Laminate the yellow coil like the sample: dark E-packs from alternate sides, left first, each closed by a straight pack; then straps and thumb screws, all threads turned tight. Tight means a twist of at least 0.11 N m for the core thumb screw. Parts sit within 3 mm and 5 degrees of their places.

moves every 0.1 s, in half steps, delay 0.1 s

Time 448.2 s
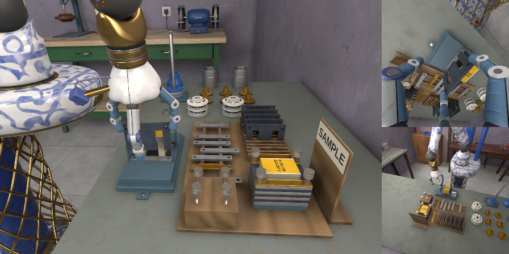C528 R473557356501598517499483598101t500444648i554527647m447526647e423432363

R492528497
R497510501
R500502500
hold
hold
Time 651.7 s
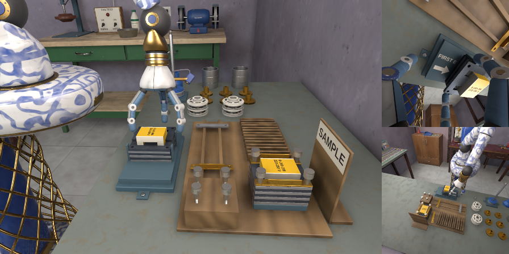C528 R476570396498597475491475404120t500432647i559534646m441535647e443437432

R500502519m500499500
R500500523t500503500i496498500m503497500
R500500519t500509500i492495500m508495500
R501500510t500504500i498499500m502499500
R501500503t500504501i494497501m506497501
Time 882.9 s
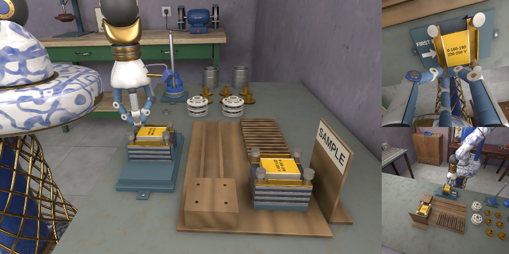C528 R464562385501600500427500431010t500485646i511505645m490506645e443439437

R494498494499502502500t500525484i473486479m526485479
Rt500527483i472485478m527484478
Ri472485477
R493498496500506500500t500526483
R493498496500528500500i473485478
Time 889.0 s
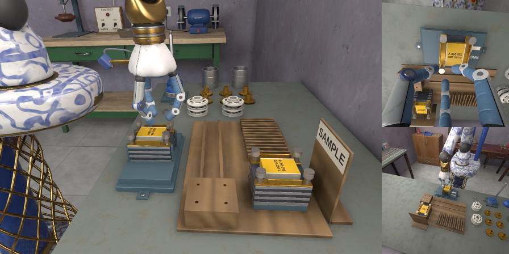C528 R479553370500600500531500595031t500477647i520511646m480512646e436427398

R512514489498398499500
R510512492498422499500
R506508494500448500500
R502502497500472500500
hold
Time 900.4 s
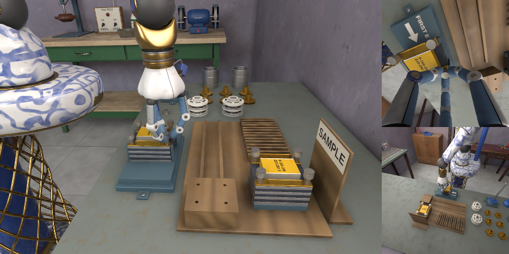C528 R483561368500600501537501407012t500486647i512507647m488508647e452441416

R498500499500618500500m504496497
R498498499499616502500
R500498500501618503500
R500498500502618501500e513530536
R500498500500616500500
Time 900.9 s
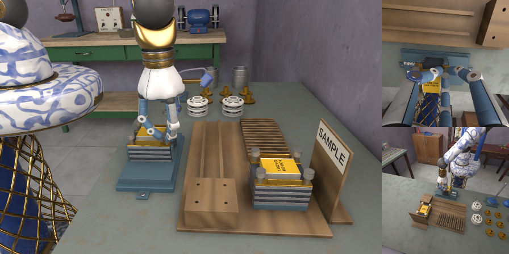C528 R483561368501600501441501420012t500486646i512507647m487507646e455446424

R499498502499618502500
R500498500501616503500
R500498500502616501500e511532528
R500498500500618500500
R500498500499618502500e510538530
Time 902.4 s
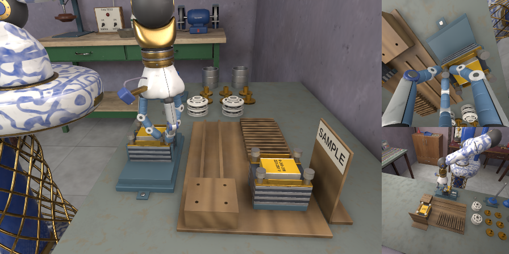C528 R483561368501600500457501590022t500481647i516510647m483509646e460463438

R498500499500478500500t500499500e502502501
R498500499500454500500
R500500500500422500500m499500501
R500500500498396499500
R500500500499386497500m499500500e492472483
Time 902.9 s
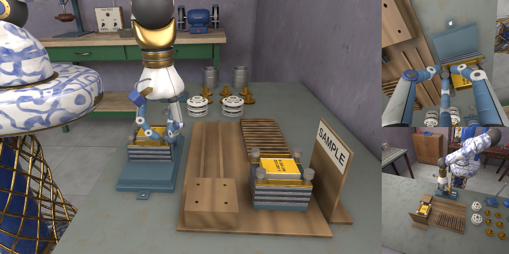C528 R483561368501600500422500562024t500480647i517510647m483510647e459459436

R500500500501382498500
R498500499500384500500
R500498500498382499500e490470478
R500498500499384497500
R500500500499384497500e491474473
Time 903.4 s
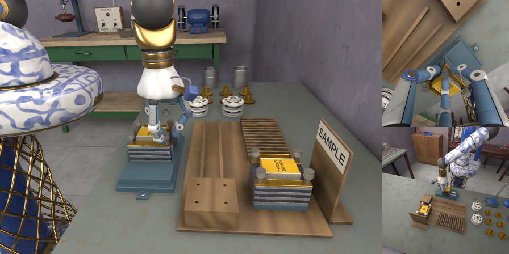C528 R483561368501600500406501467024t500480647i517510647m482510646e457453430

R498500499501380498500
R499500502500382500500
R500500500498384499500
R500498500499384497500e487474468
R500498500501384498500
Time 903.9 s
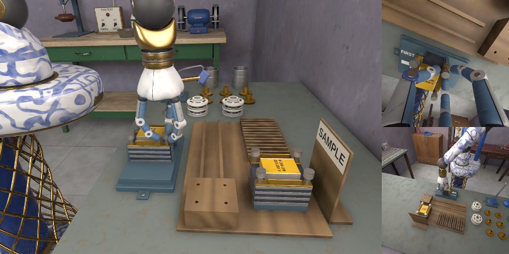C528 R482561368500600500500500400024t500480647i517510647m482510646e453443420

R500500500500384500500
R500500500498382499500
R500500500499382497500
R500500500500384500500e488484467
R500500500500382500500
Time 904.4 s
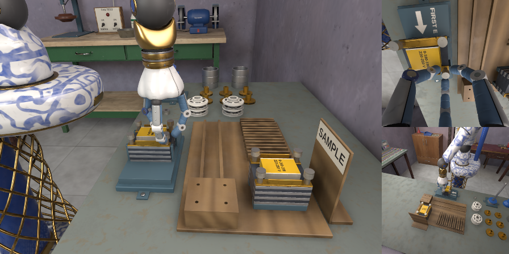C528 R482561368501600500584500446024t500480647i517510647m482510646e450438411

R500500500500384500500
R498498499500382500500
R500498500501384498500e485488467
R500500500499384497500
R500500500498384499500
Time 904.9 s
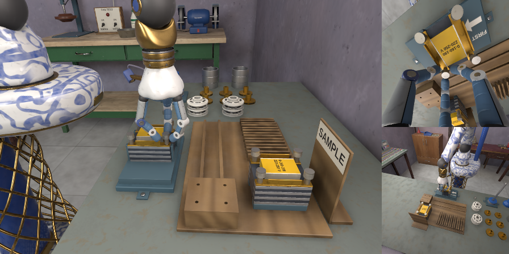C528 R483562368500600500579500562024t500480647i517510647m482510646e445434400

R498500499500382500500
R498500499500382500500i502498500
R500500500499384497500e487494468
R500500500501382498500
R500500500500388500500t500503500i498498500m502499500
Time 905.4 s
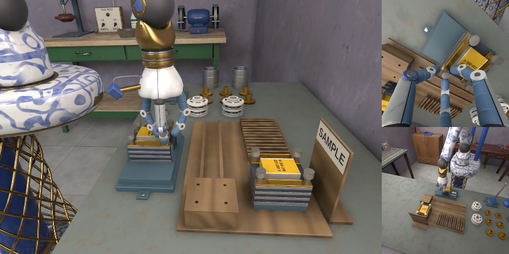C528 R482562368501600500478500598024t500480647i517510647m482510646e441432390

R501500498498412499500t500505500i495498500m504498500
R500498500498444499500t500505500
R499498502501490498500t500505500i495498500m504498500
R500500500503538499500t500501499i498499499m501500499
R500500500502578501500t500504498i495497497m505497498
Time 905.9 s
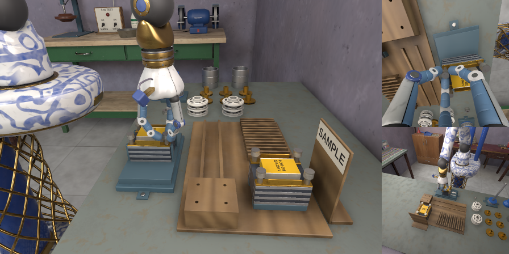C528 R482562368501600500435501576014t500485647i513507647m486508647e440432387

R500500500499606502500t500504498i495497497m505497497
R500500500499616502500i495498498
R500500500502616501500m504496498
R500498500502616501500i494500498
R500498500501616503500
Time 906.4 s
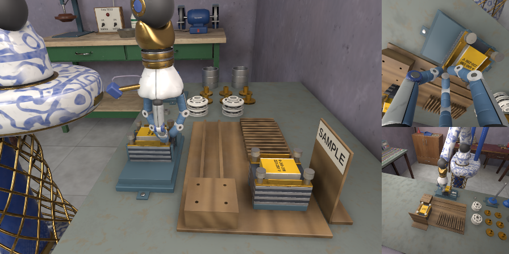C528 R482562368501600500530500596012t500487646i513506646m487508646e443432395

R502500501499618502500
R502500501499616502500
R500500500502616501500e515512540
R500500500502616501500
R500498500499618502500
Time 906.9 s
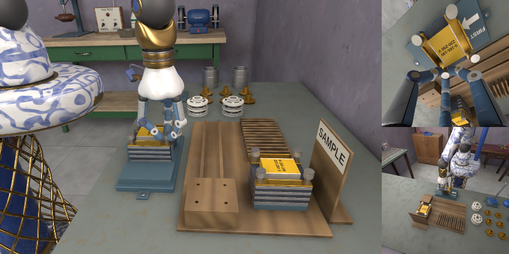C528 R482562368500600500596500526012t500486646i512507646m488508646e447435403

R500500500499618502500
R500500500500616500500
R498500499502618501500e516520538
R498500499502618501500
R500500500499616502500
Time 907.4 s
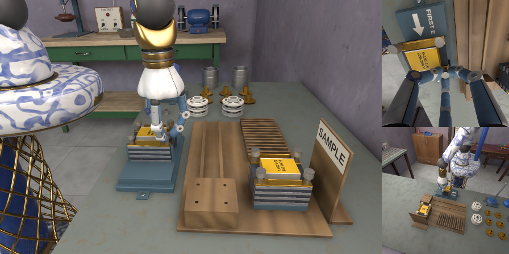C528 R483561368500600501565500424012t500486646i512507646m488507646e451439413

R498498499499618502500
R500498500502616501500m502496498e514526537
R500500500502618501500
R500500500499616502500
R498498499499616502500
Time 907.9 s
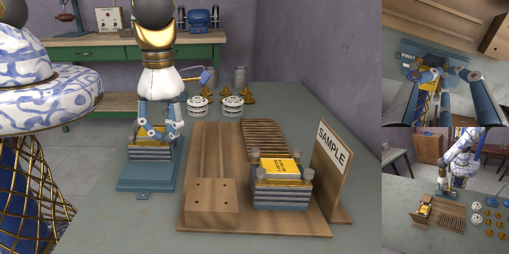C528 R483561368501600501460501408012t500486646i512507646m487507646e455446423

R498498499500618500500e512530533
R500500500502616501500i495498498m503498499
R500500500502616501500
R500498500499618502500e507530526
R499498502501618503500
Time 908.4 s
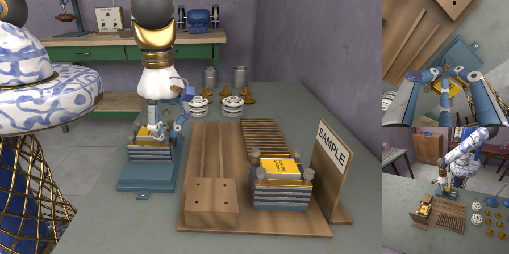C528 R483561368501600501400501496012t500486646i511507646m487506646e458453431

R499500502502618501500i496497498m504498498e510540530
R500500500500614500500t500503499i497498498m503499499e510546532
R500498500499588502500t500501500i499499500m501500500
R500500500502562501500t500499500i500501500m499500500
R498500499502532501500t500499500i500501500m498500500
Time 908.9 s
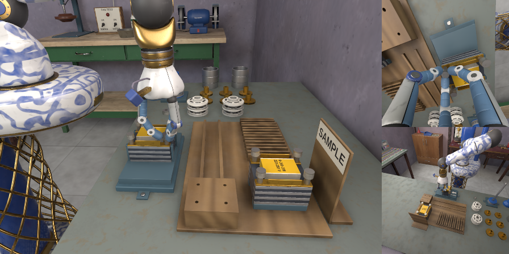C528 R483561368501600499445501583013t500486647i513507647m487507646e460463438

Rt500498500i501502500m497500500
R500500500t500497500i502502500m497501500
R500500500500500500500t500496500i503502500m497502500
Ri503502500
Ri503501500
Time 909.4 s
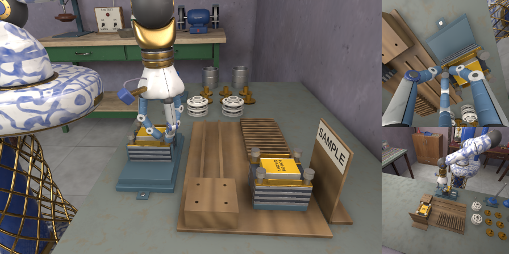C528 R483561368501600500458500591020t500481647i515509647m484509646e460463438

R500498500500496500500t500499500i502501500
R500500500500478500500m500501500
R501500498498454499500e499496497
R503500499498422499500
R502500501500396500500
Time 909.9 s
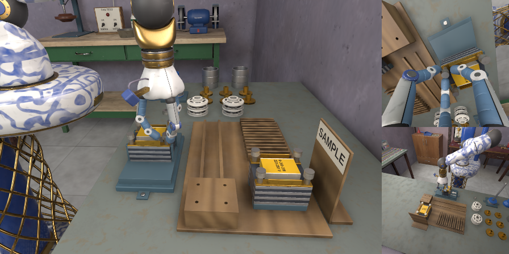C528 R483561368501600500442501582024t500480647i517510647m483510646e460463438

R500498500501384498500e493472481
R498498499499382497500
R497500501498384499500
R500500500498384499500e493472477
R500500500501384498500
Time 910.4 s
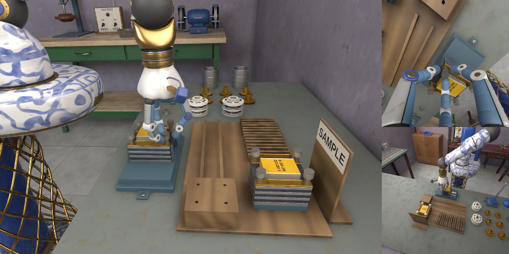C528 R483561368501600500401501489024t500480647i517510647m483510646e458455433

R500500500501382498500
R500500500498382499500e488474474
R500498500498382499500
R500498500500382500500
R500500500501382498500e490476468
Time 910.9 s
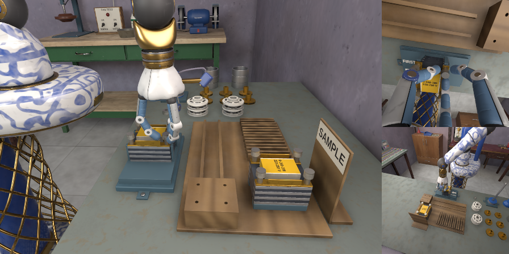C528 R483561368500600500478500403024t500480647i517510647m483510646e454445423

R500500500501382498500
R500500500498384499500
R500500500498382499500
R500498500500382500500e487480464
R500500500501384498500
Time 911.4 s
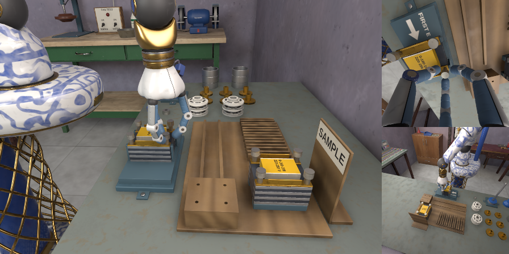C528 R483561368500600500571500429024t500480647i517510647m483510646e451440415

R500500500501382498500
R498500499500384500500e487486468
R500500500498382499500
R500498500498382499500
R500498500500384500500
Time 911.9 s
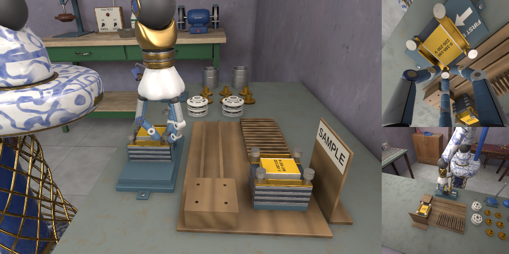C528 R483562368500600500594500533024t500480647i517510647m483510646e447435405

R500500500501384498500
R500500500501384498500e488492467
R498500499498382499500
R500500500498384499500
R500500500500382500500
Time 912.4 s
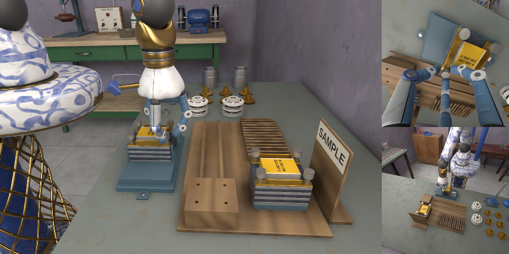C528 R483562368500600499500501600024t500480647i517510647m483510646e443432393

R500500500501388498500t500503500i498498500m502499500
R500500500501410498500t500505500i496497500m504498500
R498498499500444500500t500505500e487498471
R500498500500490500500t500505500i496497500m504498500
R500500500500538500500t500502499i498499499m501499499
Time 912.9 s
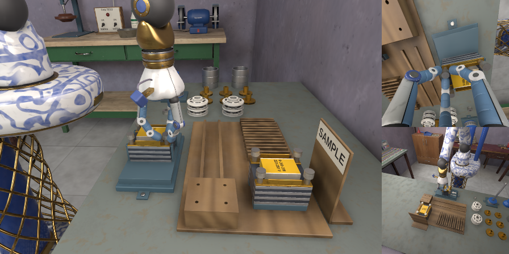C528 R483562368500600500429500571016t500485647i514508647m486508646e440432385

R500500500500578500500t500504498i494497497m505497497
R500500500500606500500i495498497m504497498
R500500500500616500500t500504498i494498497m504497498
R502498501502616501500
R502498501501618503500
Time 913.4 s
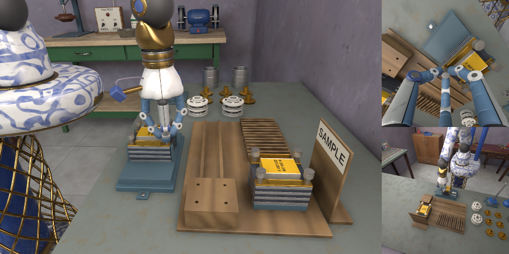C528 R483562368501600500496500600012t500486646i513507646m488508646e442432391

R500500500501616503500
R502498501500616500500
R502498501500616500500
R500498500501618503500e517512541
R500498500501618503500
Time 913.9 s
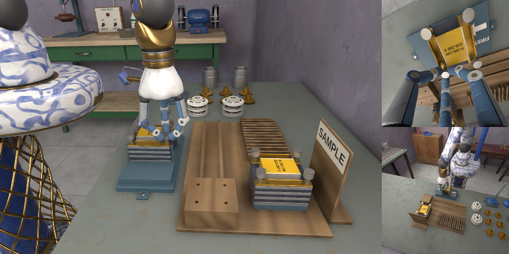C528 R483562368500600500593500537012t500486646i513506646m488507646e446434402

R500498500500616500500
R500500500500618500500
R500500500501618503500e517518541
R500498500501618503500
R500498500500616500500
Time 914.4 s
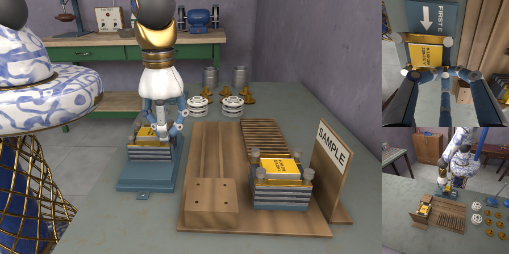C528 R483562368500600501573501432012t500486646i512507646m488507646e450439412

R500498500500616500500e515522540
R500498500500618500500i496498498m504497498
R500500500499616502500
R498500499501618503500
R500498500502616501500e514528535
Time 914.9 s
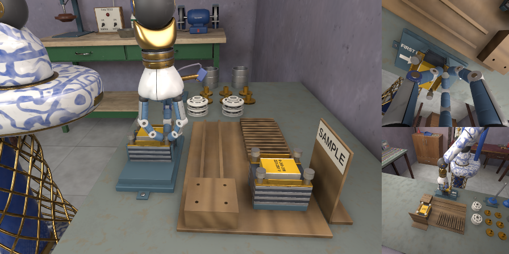C528 R483561368500600500470500404012t500486646i512507646m487508646e454445422

R500498500500616500500
R500498500499618502500
R500498500501618503500e510532532
R500498500502618501500
R500498500500618500500
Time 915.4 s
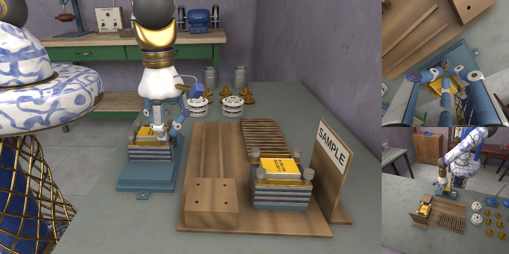C528 R483561368501600501401501484012t500486646i512507646m488508646e458453431

R500498500499618502500e509530527
R500498500501618503500e512542533
R500498500502612501500t500503499i496499499m503496498e511542531
R500498500500588500500t500501500i499500500m501499500
R500500500500560500500t500499500i500501500m499500500
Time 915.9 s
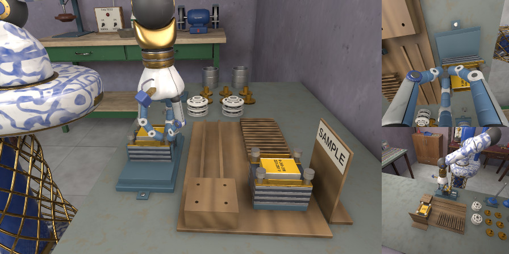C528 R483561368501600500434501575013t500486646i513507646m488508646e460461437

R500500500500532500500t500499500i501501500m499501500
Rt500498500m498501500
Rt500497500i501502499m497502500
Rt500497500i502502499
hold
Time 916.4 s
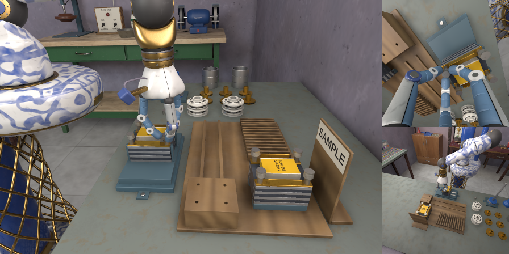C528 R483561368501600500457501590018t500483646i515508646m485509646e460463438

Rt500498500i502501500
R498498499500498500500t500498500m499500500
R498498499500478500500
R497500501500454500500m499500500e498494496
R499500502500424500500t500499500
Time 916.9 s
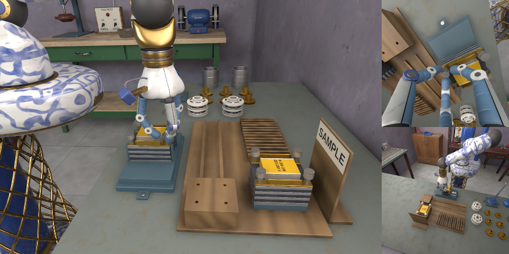C528 R483561368501600500447501585023t500481646i517509646m484510646e460462438

R500498500498398499500
R500498500498386499500e493472481
R500500500500386500500
R500500500501384498500e493474477
R500500500499386497500
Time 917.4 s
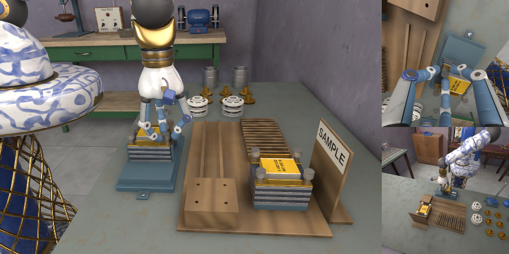C528 R482561368501600500401501513023t500480646i517509646m483510646e458456434

R500500500498388499500
R500498500500386500500
R500498500501386498500e490472470
R500500500499386497500
R500500500498386499500
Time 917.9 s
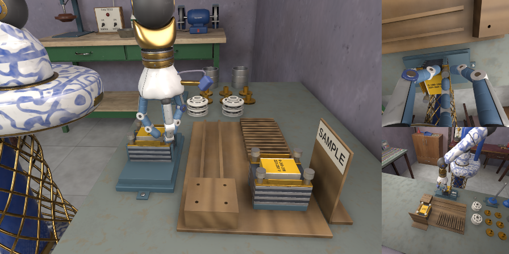C528 R483561368501600501441501419023t500480646i517509646m483510646e456448426

R500500500500390500500
R500500500500412500500
R500498500501438498500t500502500i499500500m501499500e495488485
R500500500500470500500t500504500i497498500m503498500
R500502500500490500500t500504500
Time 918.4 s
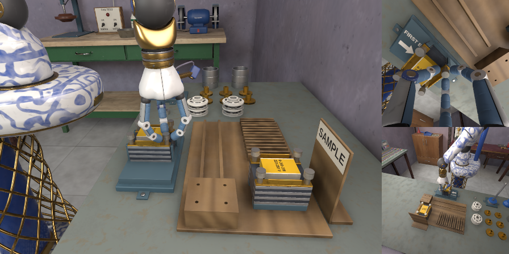C528 R482561368501600501529500404022t500481646i517509646m483510646e453443419

R500502500500500500500t500504500i497498500m503498500
R498502499t500504500i497498500m504498500
R500502500500506500500t500504500i497498500
R500502500500512500500t500504500i497498500m504498500
R500502500500526500500t500504498i494497497m506496497
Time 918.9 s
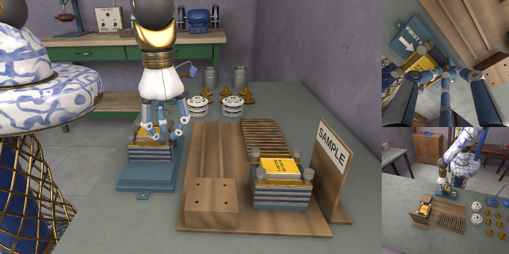C528 R482561368500600501527500404013t500486647i513507647m488508647e453443419

R500502500500546500500t500514492i482490488m518489488
R500502500500564500500t500522486i471484478m527483478
R500500500500574500500t500523485i470484476m528483476
R500500500500578500500
R501500498502576501500m527483477e510524525
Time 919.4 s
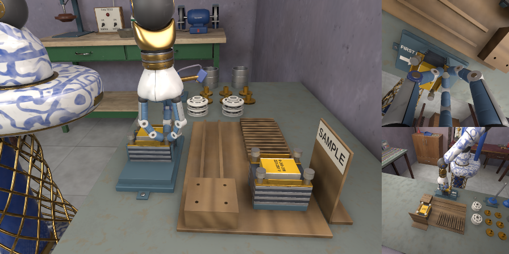C528 R482562368501600501474501403009t500488645i512506645m490507645e455446424

R501498498501572503500
R500498500499566502500
R498498499500552500500
R498498499500536500500
R499498497500518500500
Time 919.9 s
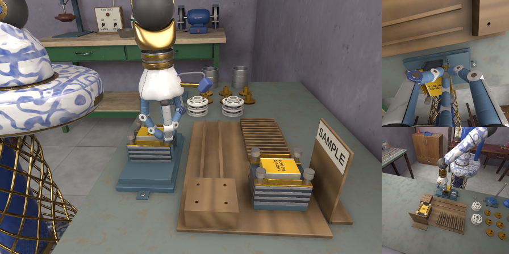C528 R483562368501600501427501432009t500488645i512505645m490507645e456450428

hold
hold
R498496499500502500500t500512493i484492490m515490490
R498494499500504500500t500501500i499500500m501500500
R500494500500504500500t500499500i501500500m499500500
